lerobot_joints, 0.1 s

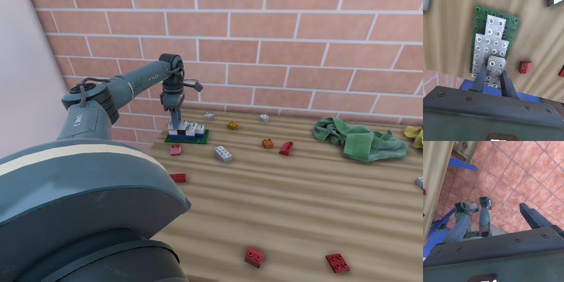R joints 131 68 -95 116 -60 113 -127, 330 -301 278, 0 0 -100, 0 -100 0, 110. L joints 69 81 -63 56 -96 94 -68, 372 685 68, 0 0 -100, -66 -75 0, 30. Torso joints 299. Base. Head 54 34. Camera 81 71 445, 49 67 -57, 81 -59 0
{"right_j1.pos": 131.4, "right_j2.pos": 68.1, "right_j3.pos": -95.1, "right_j4.pos": 115.7, "right_j5.pos": -60.1, "right_j6.pos": 112.5, "right_j7.pos": -126.9, "right_grip.pos": 100, "left_j1.pos": 68.9, "left_j2.pos": 81.3, "left_j3.pos": -62.6, "left_j4.pos": 55.6, "left_j5.pos": -96.4, "left_j6.pos": 93.6, "left_j7.pos": -68.1, "left_grip.pos": 27, "t1.pos": 299.0, "forward.pos": 0.0, "left.pos": 0.0, "turn_left.pos": 0.0, "pan.pos": 53.9, "tilt.pos": 34.4}

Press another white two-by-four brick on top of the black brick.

{"right_j1.pos": 131.4, "right_j2.pos": 67.9, "right_j3.pos": -95.1, "right_j4.pos": 115.7, "right_j5.pos": -60.1, "right_j6.pos": 112.5, "right_j7.pos": -126.8, "right_grip.pos": 100, "left_j1.pos": 68.3, "left_j2.pos": 81.1, "left_j3.pos": -62.8, "left_j4.pos": 55.2, "left_j5.pos": -96.0, "left_j6.pos": 92.8, "left_j7.pos": -68.2, "left_grip.pos": 0, "t1.pos": 299.0, "forward.pos": -0.1, "left.pos": 0.0, "turn_left.pos": 0.0, "pan.pos": 53.8, "tilt.pos": 34.4}
